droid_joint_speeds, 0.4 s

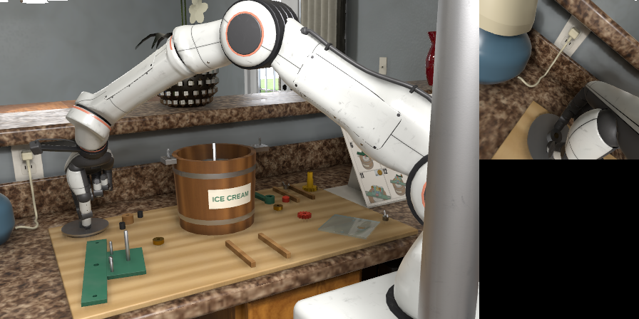R joints -33 49 67 -44 42 44, 764 396 43, 0 0 -100, 100 1 0, 9, tips 21 45 177, 22 89 178, 9 62 94, -14 58 84, -30 58 76. Torso joints 572. Base. Camera -346 516 430, 88 -42 -24, -44 -90 -3

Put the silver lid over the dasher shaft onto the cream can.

[0.03, -0.12, 0.01, 0.10, 0.10, -0.17, 1.00, 0.000, 0.000, 0.000, 0.000, 0.000, 0.000, 0.000, 0.006, -0.010, -0.002, 0.005, -0.008, -0.001, 0.003, -0.007, 0.000, 0.000, 0.000, 0.000]
